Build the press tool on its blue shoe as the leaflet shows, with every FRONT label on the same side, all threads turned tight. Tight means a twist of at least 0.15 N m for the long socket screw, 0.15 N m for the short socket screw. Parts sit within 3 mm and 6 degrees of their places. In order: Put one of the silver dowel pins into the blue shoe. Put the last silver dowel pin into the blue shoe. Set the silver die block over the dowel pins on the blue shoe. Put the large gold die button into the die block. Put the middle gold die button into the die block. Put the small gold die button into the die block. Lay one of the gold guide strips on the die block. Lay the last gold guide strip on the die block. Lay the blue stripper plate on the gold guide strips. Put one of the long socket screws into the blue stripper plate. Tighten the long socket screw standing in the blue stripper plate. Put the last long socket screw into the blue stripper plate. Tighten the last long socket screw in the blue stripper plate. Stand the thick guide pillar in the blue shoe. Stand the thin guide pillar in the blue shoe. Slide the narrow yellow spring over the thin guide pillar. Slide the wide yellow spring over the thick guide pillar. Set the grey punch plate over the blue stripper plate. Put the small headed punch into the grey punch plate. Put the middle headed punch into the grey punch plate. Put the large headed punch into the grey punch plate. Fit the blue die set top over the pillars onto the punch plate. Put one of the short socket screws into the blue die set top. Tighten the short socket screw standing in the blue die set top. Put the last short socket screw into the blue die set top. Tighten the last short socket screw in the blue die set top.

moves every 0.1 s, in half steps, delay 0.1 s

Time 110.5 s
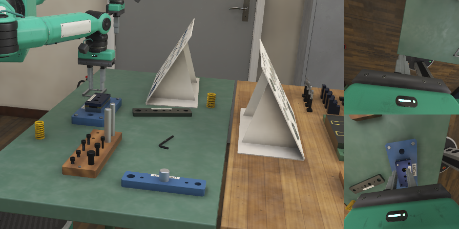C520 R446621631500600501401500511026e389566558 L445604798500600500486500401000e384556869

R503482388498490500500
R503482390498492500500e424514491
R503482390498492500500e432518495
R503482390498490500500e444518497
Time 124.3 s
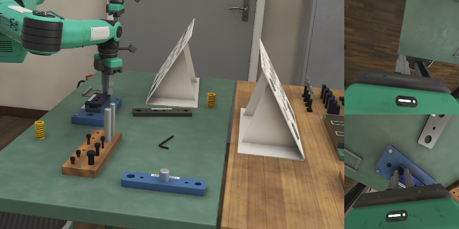C520 R453632658500600501564501424018e420565572 L445604798500600500486500401000e384556869

R498498500500500500500
hold
hold
R498500500500500500482
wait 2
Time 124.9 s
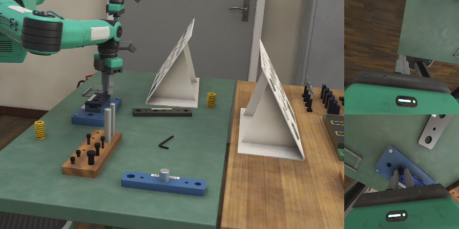C520 R453632658499600501565501424012e420565572 L445604798500600500486500401000e384556869

hold
R498498498498506498500
R498498498498536498500
R498498500500570500500e504498504
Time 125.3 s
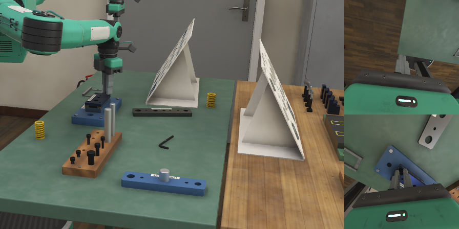C520 R453632658500600500561500421011e420565572 L445604798500600500486500401000e384556869

R498500500500596500500
R498500500500612500500
R498500500500618500500e504500504
R498500500500620500500 Le504510500
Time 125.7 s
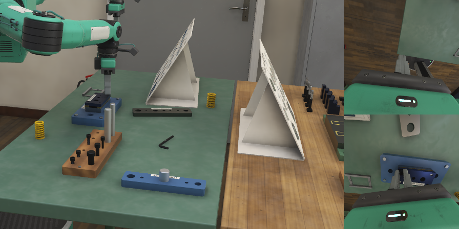C520 R453632658500600500493500400011e420565572 L445604798500600500486500401000e384555869

R498500500500620500500
R498500500500620500500
R498500500500620500500
R498500500500620500500e502500502 Le502498498
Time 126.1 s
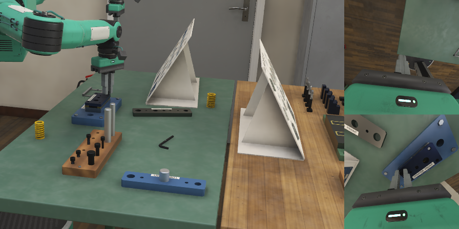C520 R453632658500600500419500442011e420566572 L445604798500600500486500401000e384557869

R498500500500620500500
R498500500500620500500
R500500500500620500500
R500500500500620500500e502500502
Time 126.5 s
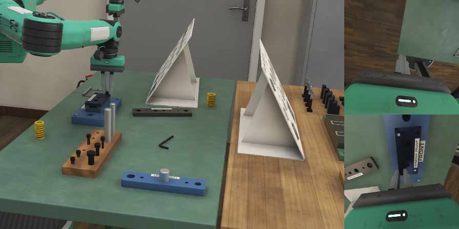C520 R453632658499600500403499526011e420566572 L445604798500600500486500401000e384556869

R500500500500620498500
R500500500500620498500
R500500500500620500500e504502502
R500500500500620500500
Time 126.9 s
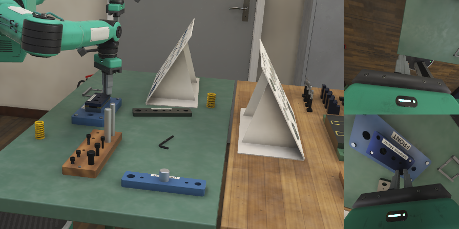C520 R452632658500600500458500591011e420566572 L445604798500600500486500401000e384556869

R500500500500620500500
R500500500500620500500e504500500
R500500500500620500500
R500500500498620500500
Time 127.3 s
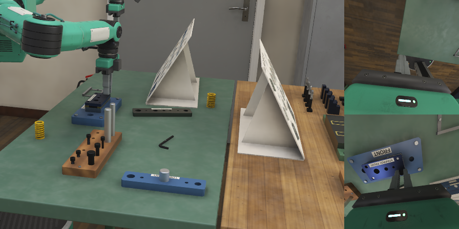C520 R452632658499600501543500590011e420566572 L445604798500600500486500401000e384556869

R500500498498620500500
R500500498500618500500e502500502
R500500500500608498500
R500500500500588498500
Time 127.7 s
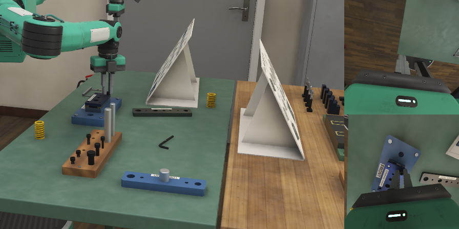C520 R452632658499600501597501525011e420567572 L445604798500600500486500401000e384556869

R500500500500552500500
R500500500500520500510
R500500498500504500507
hold
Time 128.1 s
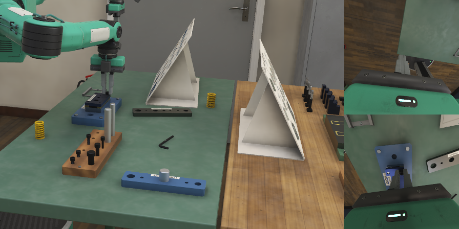C520 R453632658499600500600501493019e420568572 L445604798500600500486500401000e384556869

R498498500
R496498500500492500500
R496498500500464498500
R498498500500430498500e504492502
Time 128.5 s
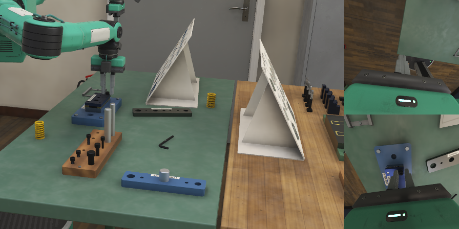C520 R453632658499600500600501498018e419568572 L445604798500600500486500401000e384556869

R498498500500404500500
R498498500500388500500
R498498500500382500500
R498498500500380500500
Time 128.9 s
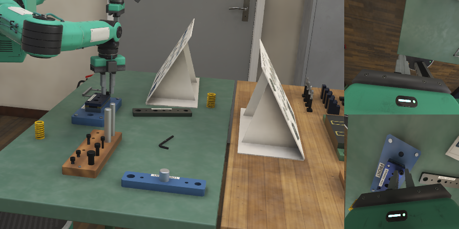C520 R453632658500600500576500565018e419567572 L445604798500600500486500401000e384556869

R498498500500380500500e506494502
R498498500500380498500
R498498500500380498500
R498498500500380500500
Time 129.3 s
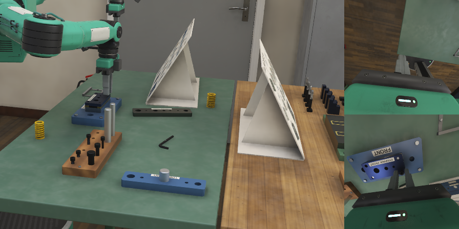C520 R453632658500600500499500600018e419566572 L445604798500600500486500401000e384556869

R498498500500380500500e506496502
R498500500500380500500
R498500500500380500500
R498498500500380500500e504498502
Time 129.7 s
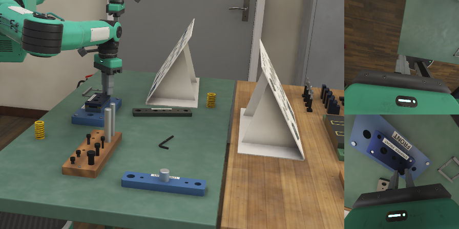C520 R453632658500600500422500563018e420566572 L445604798500600500486500401000e384556869

R498498500500380500500
R498498500500380500500
R498498500500380500500e502496502 Le502500498
R498498500500380500500
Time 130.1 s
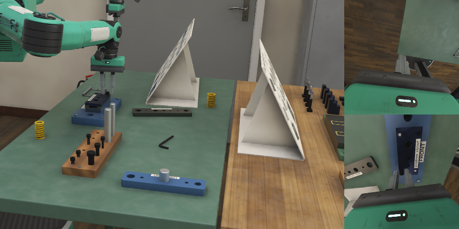C520 R453632658500600500402500480018e420566572 L445604798500600500486500401000e384556869

R498498500500380500500
R498498500500380500500e504496504
R498498500500380500500 Le504508500
R500498500500380500500
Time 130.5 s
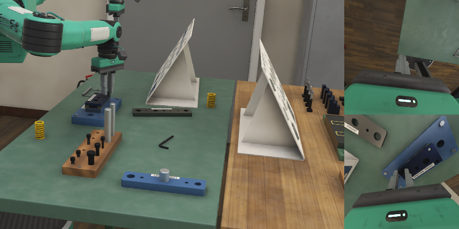C520 R453632658500600500453500412018e420565572 L445604798500600500486500401000e384556869

R498500500500380500500
R498498500500382500500e502498502
R498498500500394500500
R498498500500412500500
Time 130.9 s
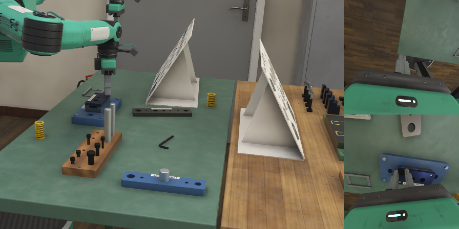C520 R453632658500600500537500407018e420565572 L445604798500600500486500401000e384557869

R498500500500448500500
R498498500500480500500
hold
hold
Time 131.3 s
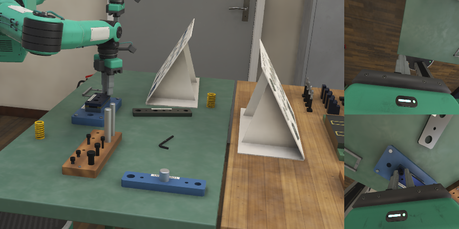C520 R453632658499600500565501424018e420565572 L445604798500600500486500401000e384557869

R498498500500500500482
hold
hold
hold
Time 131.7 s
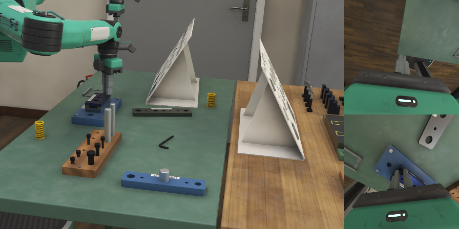C520 R453632658499600500565501424012e420565572 L445604798500600500486500401000e384557869

R500500500500508498500
R500500500500536498500
R500500500500568500500e502494502
R500500500500596500500
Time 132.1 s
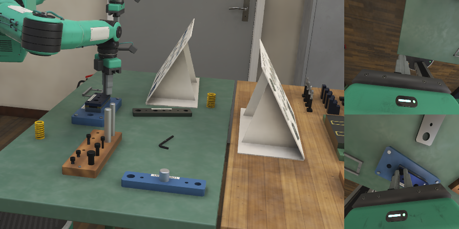C520 R453632658499600501544501410012e420565572 L445604798500600500486500401000e384557869

R500500500500614500500
R500500500500620500500
R500500500500620500500e504500504
R500500500500620500500
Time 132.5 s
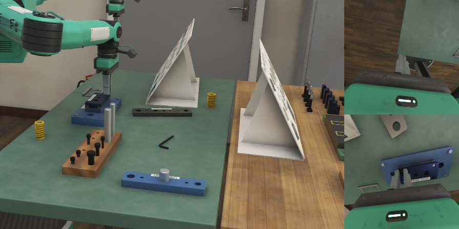C520 R453632658499600500461500408012e420565572 L445604798500600500486500401000e384557869

R500500500500620498500
R500500500500622498500
R500500500500622500500e500502502
R500500500500620500500
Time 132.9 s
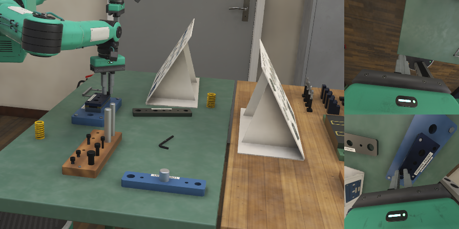C520 R453632658500600500404500471012e420566572 L445604798500600500486500401000e384557869

R500500500500620500500e504500500
R500500500500620500500
R498500500500622500500
R498500500500622500500e504500500
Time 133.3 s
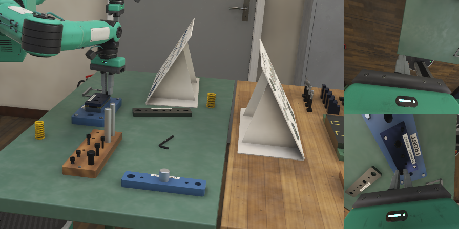C520 R453632658500600500417499556012e420566572 L445604798500600500486500401000e384557869

R498500500500620500500
R498500500500620500500
R498500500500620500500e506500502
R498500500500620500500
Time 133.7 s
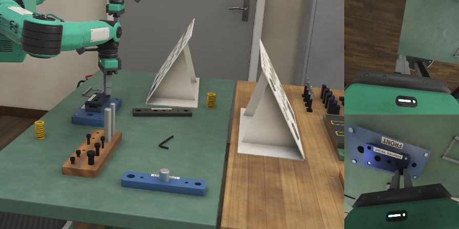C520 R453632658500600500490500600012e420566572 L445604798500600500486500401000e384557869

R498500500500620500500
R498500500500620500500
R498500500500620500500e504500502
R498500500500620500500
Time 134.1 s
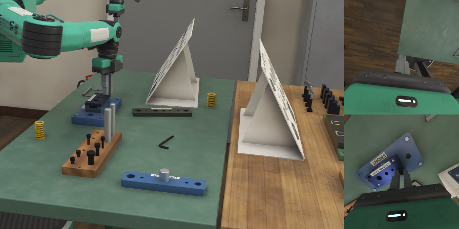C520 R453632658500600500571500571012e420567572 L445604798500600500486500401000e384557869

R498500500500618500500
R498500500500606500500
R498500500500588500500e504498502
R498500500500552500500
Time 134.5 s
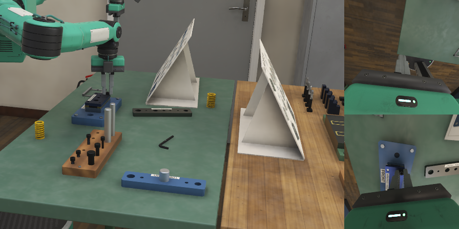C520 R453632658500600500600500502012e420567572 L445604798500600500486500401000e384557869

R498500500500520500510
R498500500500504500506
R500498500500494500500
R498498500500464500500
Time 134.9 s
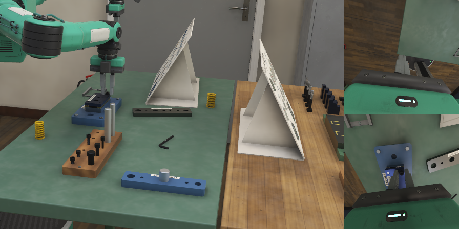C520 R453632658500600500600500494018e420567572 L445604798500600500486500401000e384557869

R498498500500430500500
R498498500500402500500
R498498500500388500500e504496502
R498498500500382500500
